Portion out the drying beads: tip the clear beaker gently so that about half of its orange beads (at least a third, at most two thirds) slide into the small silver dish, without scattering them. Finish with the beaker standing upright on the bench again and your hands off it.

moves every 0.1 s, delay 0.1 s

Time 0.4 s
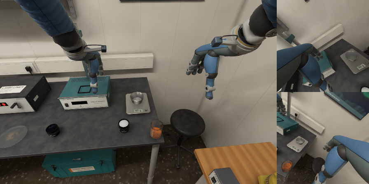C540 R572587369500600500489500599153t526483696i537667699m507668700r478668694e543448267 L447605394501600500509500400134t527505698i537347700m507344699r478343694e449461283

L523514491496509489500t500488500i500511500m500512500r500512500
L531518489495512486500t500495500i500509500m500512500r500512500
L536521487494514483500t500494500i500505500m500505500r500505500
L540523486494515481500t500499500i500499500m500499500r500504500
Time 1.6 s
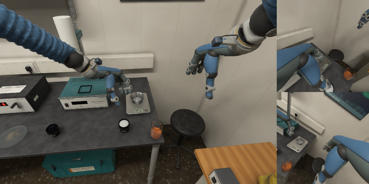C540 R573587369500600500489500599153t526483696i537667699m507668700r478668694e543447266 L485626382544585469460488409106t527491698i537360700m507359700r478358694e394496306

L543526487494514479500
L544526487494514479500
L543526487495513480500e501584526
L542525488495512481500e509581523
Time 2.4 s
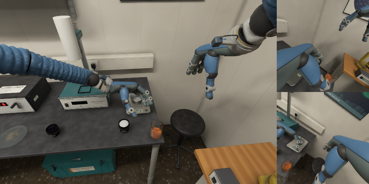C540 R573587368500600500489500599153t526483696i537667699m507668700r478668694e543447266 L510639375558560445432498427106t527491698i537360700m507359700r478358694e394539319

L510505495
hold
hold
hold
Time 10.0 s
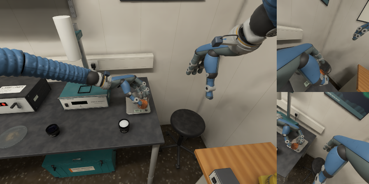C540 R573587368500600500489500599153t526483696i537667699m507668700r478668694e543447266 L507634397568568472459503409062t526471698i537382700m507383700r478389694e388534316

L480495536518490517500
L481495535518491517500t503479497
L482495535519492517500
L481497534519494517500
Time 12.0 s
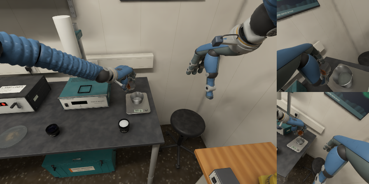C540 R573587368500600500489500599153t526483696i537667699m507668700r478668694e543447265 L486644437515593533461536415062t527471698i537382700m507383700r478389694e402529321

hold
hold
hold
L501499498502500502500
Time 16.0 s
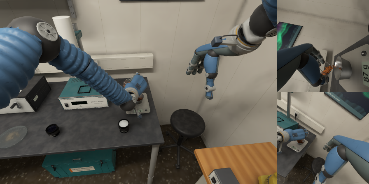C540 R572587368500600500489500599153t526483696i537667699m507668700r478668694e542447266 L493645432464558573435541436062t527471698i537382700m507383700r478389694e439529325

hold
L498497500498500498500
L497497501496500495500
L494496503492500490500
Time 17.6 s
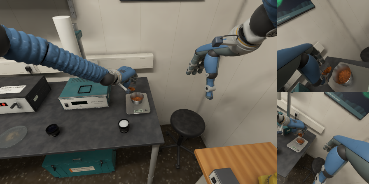C540 R573587368500600500489500599153t526483696i537667699m507668700r478668694e543447266 L488644436510593535459536416062t527471698i537382700m507383700r478389694e405526321

L504475475485500480500
L510476468485500480500
L513480463484500480500
L516486462483501481500
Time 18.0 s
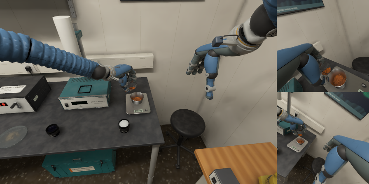C540 R573587368500600500489500599153t526483696i537667699m507668700r478668694e543447266 L490637428531593520466530411062t527471698i537382700m507383700r478389694e395525317

L517491462483502481500
L518495463482504482500
L518498462482506483500
L518500463482507483500
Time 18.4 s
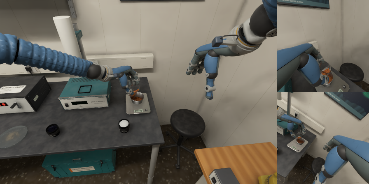C540 R573587368500600500489500599153t526483696i537667699m507668700r478668694e543447266 L497634416549587503470520407062t527471698i537382700m507383700r478389694e389527315

L518502462482508483500
L518502463482509483500
L519502462483510484500
L522502459484513485500t502477496r500501500e512526509
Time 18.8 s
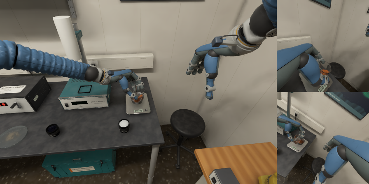C540 R573587368500600500489500599153t526483696i537667699m507668700r478668694e543447266 L502634405562577485465510407062t527471698i537382700m507383700r478389694e387531315

L526502454486514486500e514525509
L530502448488516488500e518523510
L533501443491517491500e519520510
L536501439494518494500
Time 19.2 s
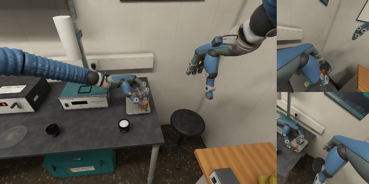C540 R573587368500600500489500599153t526483696i537667699m507668700r478668694e543447266 L512634389569561462451501413062t527471698i537382700m507383700r478389694e390538318

L537502438497517497500
L535511440499515499500
L532523444499512500500
L525537455499509500500
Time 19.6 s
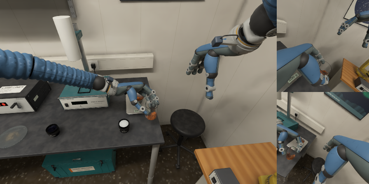C540 R573587368500600500489500599153t526483696i537667699m507668700r478668694e543447266 L523636370563557448436501423062t527471698i537382700m507383700r478389694e395541320

L517545469
L508545482
L503541491500501499500
L500532496
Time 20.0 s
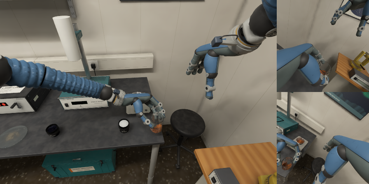C540 R572587369500600500489500599153t526483696i537667699m507668700r478668694e543447266 L528650360560557443431500428062t527471698i537382700m507383700r478389694e398552321

L499524498
L499517498
L500511499
L500506498
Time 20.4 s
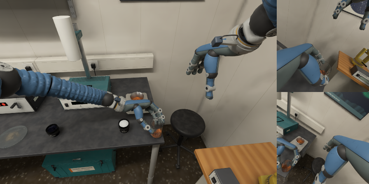C540 R573587368500600500489500599153t526483696i537667699m507668700r478668694e543447266 L529658360560556443431500428062t527471698i537382700m507383700r478389694e399558321

L500502499
hold
hold
hold
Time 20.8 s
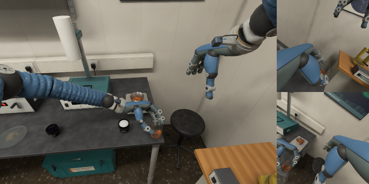C540 R573587369500600500489500599153t526483696i537667699m507668700r478668694e543447266 L529660360560557443431500428062t527471698i537382700m507383700r478389694e400559321

Lt502481497i500512498m500507498
Lt501492499i500505499m500503499
Lt500501500i500499500m500499500
Lt500502500i500498500m500498500r500498500
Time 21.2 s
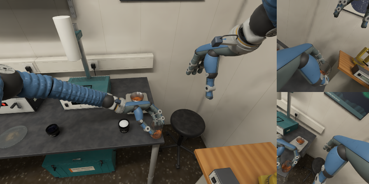C540 R573587369500600500489500599153t526483696i537667699m507668700r478668694e543447266 L529660360560557443431500427064t527472698i537382700m507383700r478389694e400559321

Lt500503500i500497500m500497500r500496500
Lt500503500i500496500m500496500r500495500
Lt500509500i500490500m500489500r500484500
Lt500516500i500483500m500482500r500481501
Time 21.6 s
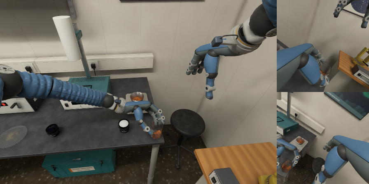C540 R573587369500600500489500599153t526483696i537667699m507668700r478668694e543447266 L529659360560557443431500427074t527477698i537376700m507377700r478382694e399559321

Lt500515500i500483500m500482500r500481501
Lr500485500
hold
Lr500495499
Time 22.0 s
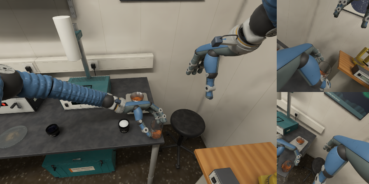C540 R573587369500600500489500599153t526483696i537667699m507668700r478668694e543447266 L529660360560557443431500427106t527491698i537359700m507359700r478360694e399559321

hold
L498497500
L495495502
L490490507
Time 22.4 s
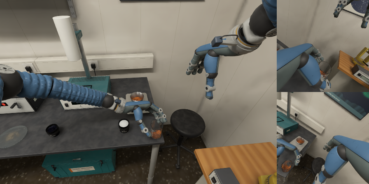C540 R573587369500600500489500599153t526483696i537667699m507668700r478668694e543447266 L528659360560557443431500428107t527492698i537359700m507359700r478359694e399558321

L485485513
L479476519
L474468523
L472458526
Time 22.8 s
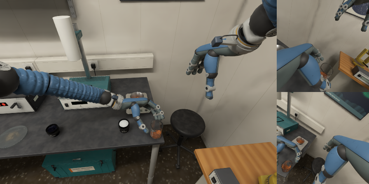C540 R573587369500600500489500599153t526483696i537667699m507668700r478668694e543447266 L523654365560557444431500427107t527492698i537359700m507359700r478359694e397554321

L471449526
L474444524
L476441521
L480445518
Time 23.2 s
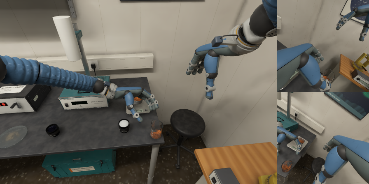C540 R573587368500600500489500599153t526483696i537667699m507668700r478668694e543447266 L515638373560557444432501427107t527492698i537359700m507359700r478359694e394543320

L483451515
L488463511
L492474507
L495485503
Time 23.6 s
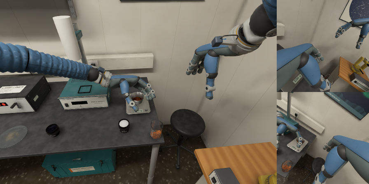C540 R573587368500600500489500599153t526483696i537667699m507668700r478668694e543447266 L510626377560557444432500427107t527492698i537359700m507359700r478359694e393535318

hold
L499496499
hold
hold
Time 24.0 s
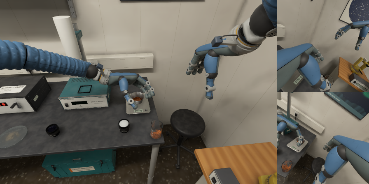C540 R573587368500600500489500599153t526483696i537667699m507668700r478668694e543447266 L509624378560557444431500427107t527492698i537359700m507359700r478359694e393533318

hold
hold
hold
hold
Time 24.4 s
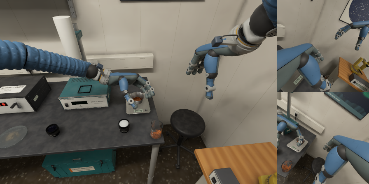C540 R573587368500600500489500599153t526483696i537667699m507668700r478668694e543447266 L509623378560557443431500427107t527492698i537359700m507359700r478359694e393533318

hold
hold
hold
hold
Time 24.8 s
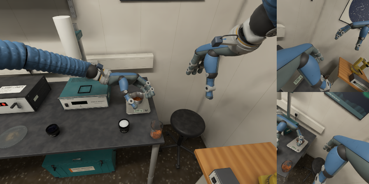C540 R573587368500600500489500599153t526483696i537667699m507668700r478668694e543447266 L509623378560557443431500427107t527492698i537359700m507359700r478359694e393533318

done
